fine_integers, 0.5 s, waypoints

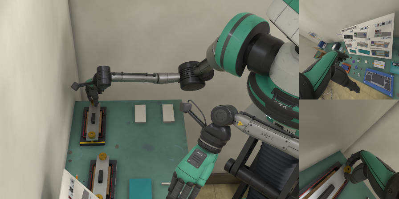R 260 -680 59, 2 -1 -100, -38 -93 0, 23, tips 14 28 124, 24 66 125, 7 67 125, -10 40 60, -21 39 54. L 492 -36 313, 0 0 -100, -100 0 0, 96, tips 15 12 123, 21 -106 124, 4 -106 125, -13 -107 122, -28 -104 102. Base. Camera 1017 326 1183, -54 -51 -67, -68 73 1
26017,-68025,5858,30806,-6055,269,2312,1420,2815,12443,2362,6573,12485,680,6682,12488,-952,4042,5991,-2140,3897,5362,49160,-3637,31308,22230,-22194,-14,9600,1503,1196,12309,2111,-10563,12425,396,-10617,12531,-1256,-10692,12153,-2813,-10437,10222,0,0,0

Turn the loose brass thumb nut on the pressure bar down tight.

25716,-67974,5844,29404,10839,122,2565,1537,2605,12347,2375,6798,12465,650,6749,12469,-957,4055,6057,-2145,3876,5490,49031,-3654,31359,22229,-22196,-1,9600,1502,1196,12309,2112,-10563,12425,396,-10616,12531,-1257,-10692,12153,-2813,-10437,10222,1,-2,0
